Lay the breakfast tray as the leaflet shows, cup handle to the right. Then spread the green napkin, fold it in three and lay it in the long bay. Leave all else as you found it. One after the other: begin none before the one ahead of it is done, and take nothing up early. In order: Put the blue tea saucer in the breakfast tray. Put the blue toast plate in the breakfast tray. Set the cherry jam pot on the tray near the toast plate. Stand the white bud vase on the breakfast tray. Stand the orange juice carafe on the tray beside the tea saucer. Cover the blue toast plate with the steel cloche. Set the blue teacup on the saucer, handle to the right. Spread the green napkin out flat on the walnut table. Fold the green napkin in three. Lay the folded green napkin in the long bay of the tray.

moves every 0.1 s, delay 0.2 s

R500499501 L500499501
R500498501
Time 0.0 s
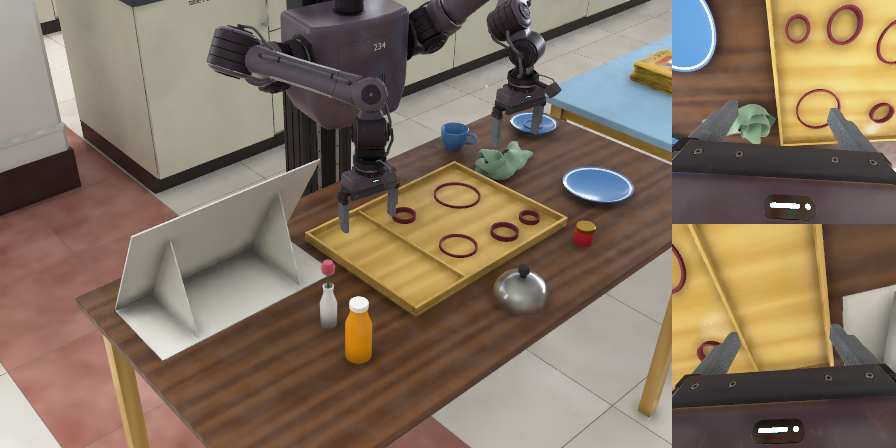C535 R517756606500600500414500449110e448665629 L605734658500600500414500449110e614651733

R499496501e502497499 L499496501e500497497
R499492501e502493499 L499492501e500492497
R499488501e502489499 L499488501e500489497
R500485501e503486499 L500485501e500486497
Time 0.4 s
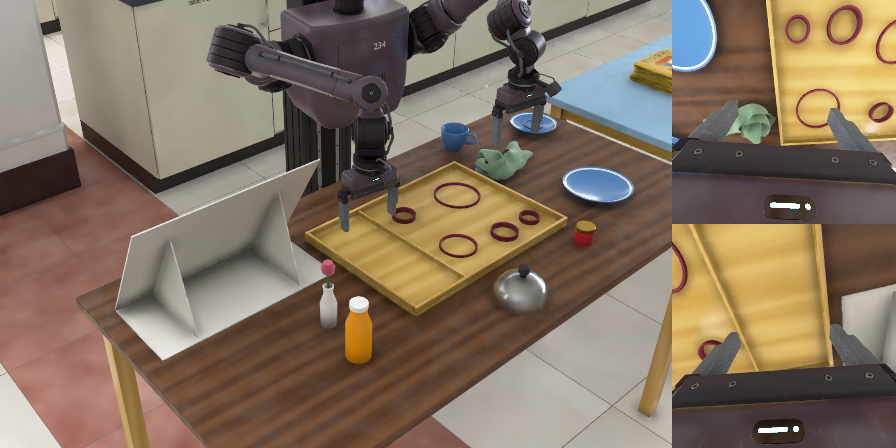C535 R517754606500600500414500449110e448664629 L605733658500600500414500449110e614649733

R500482501e503482499 L500481501e500482497
R500479501e503479499 L500478501e499479498
R499475501e502478500 L499476501e499478498
R499472501e502477501 L499473502e498478498
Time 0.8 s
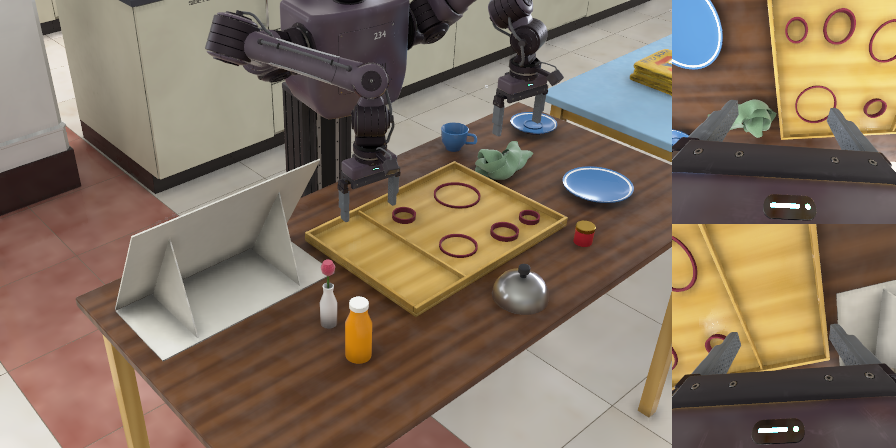C535 R517746606500600500414500449110e448656629 L605724658500600500414500449110e614642733

R500475501e502479500 L499475501e499479498
R500478501e503480499 L500478501e499480497
R499479501e502480499 L500479501e499480497
R499479501e502480499 L500479501e499480497
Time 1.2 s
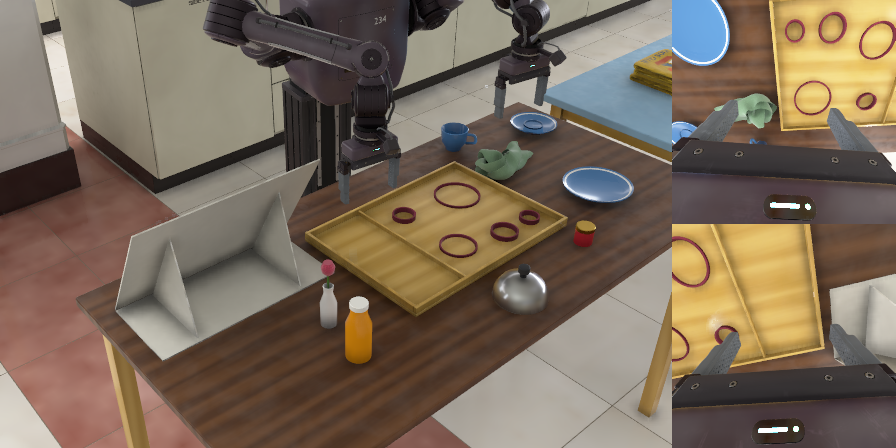C535 R517736607500600500414500449110e448646629 L605714659500600500414500449110e614632733

R499480501e503481499 L499480501e500481497
R500480501e503480499 L499480501e500481497
R500480501e503480499 L499480501e500481497
R500479501e503480499 L500479501e499480497
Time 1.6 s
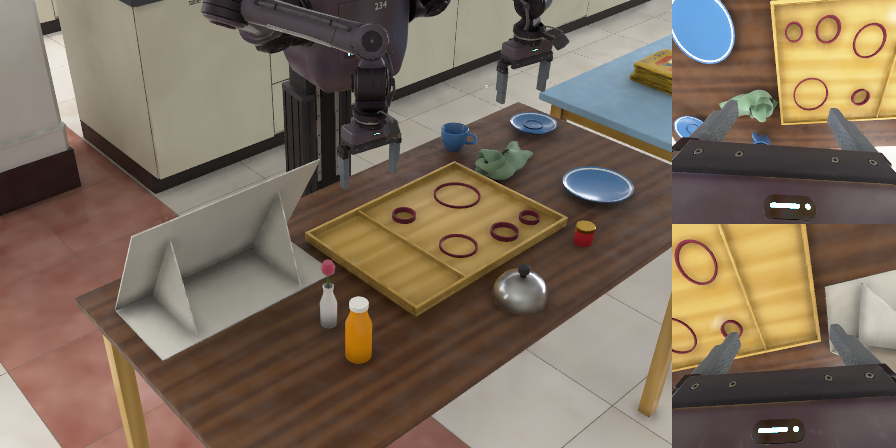C535 R517727606500600500414500449110e448637629 L605705658500600500414500449110e614623733

R499479501e502481499 L500480501e499480497
R499480501e502481499 L499480501e500481497
R499481501e503481499 L499480502e500481497
R500481501e503480499 L500480501e500481497
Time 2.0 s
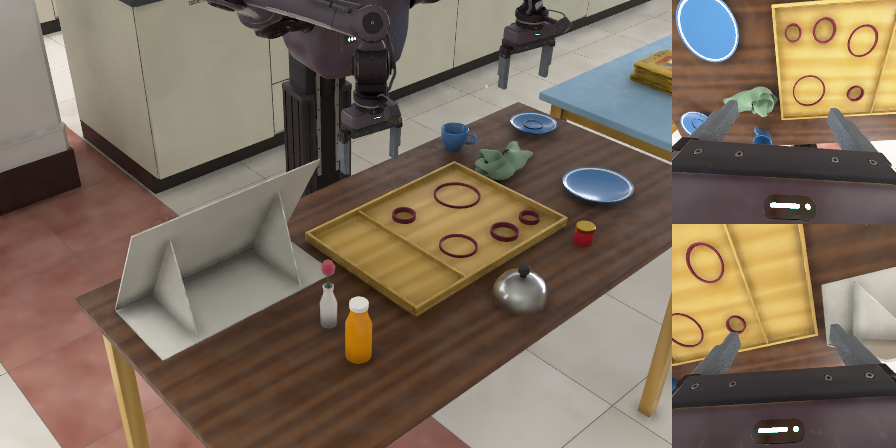C535 R517718606500600500414500449110e448629629 L605696658500600500414500449110e614614733

R500478501e503480499 L500479501e499480497
R500478501e503480499 L499479501e499480497
R499480502e503480499 L499480502e500481497
R499480502e503480499 L499481501e500481497
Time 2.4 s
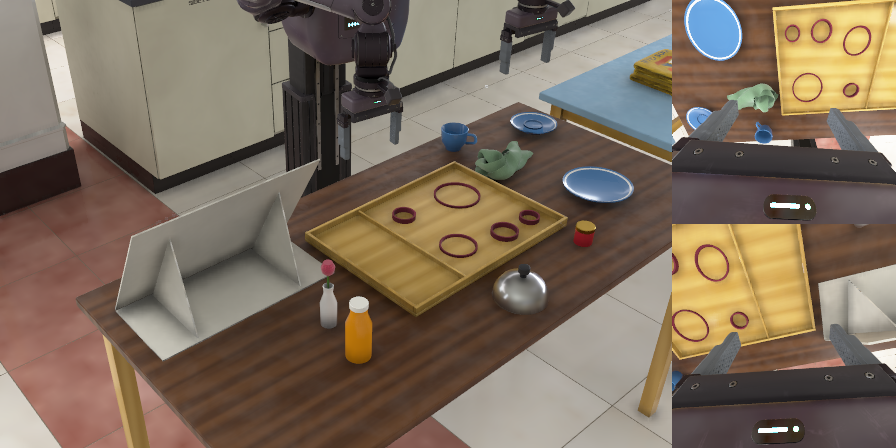C535 R517709606500600500414500449110e448620629 L605687658500600500414500449110e614605733

R499479501e503480499 L500479501e499480497
R500479501e503481499 L500479501e499480497
R500479501e503481499 L499479501e500480497
R499479501e503480499 L499479502e500480497
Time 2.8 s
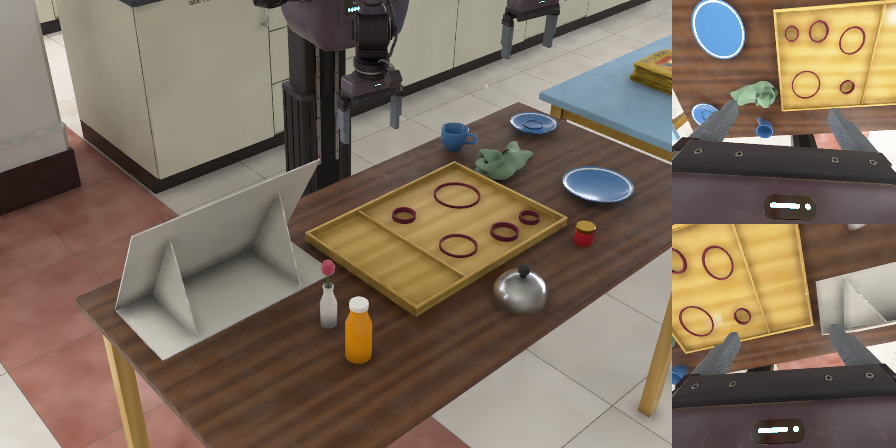C535 R517700606500600500414500449110e448611629 L605678658500600500414500449110e614596733

R499478501e503479499 L500478502e500480497
R499479501e503479499 L500479501e500480497
R500478501e503479499 L499479501e499479496
R500478501e503479499 L499478501e499479497
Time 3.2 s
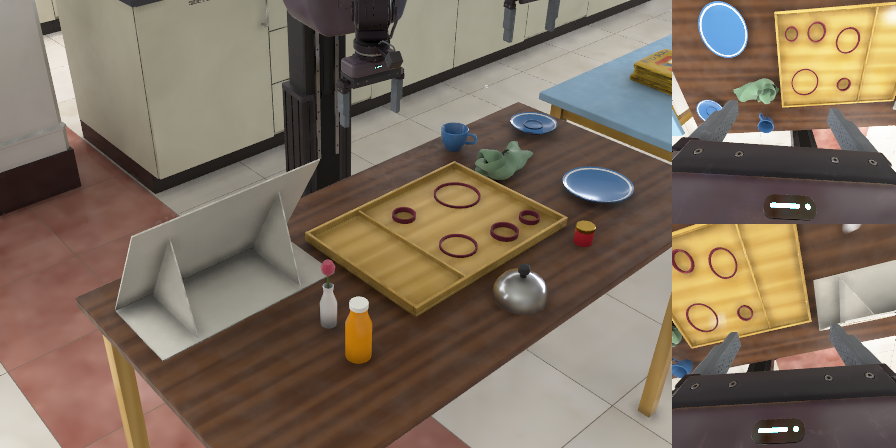C535 R517691606500600500414500449110e448602629 L605669658500600500414500449110e614587733

R500479502e503480499 L499478501e499480497
R499480502e503481499 L500480501e500481497
R499480501e503480499 L500480502e500481497
R499479501e503480499 L499479502e500480497
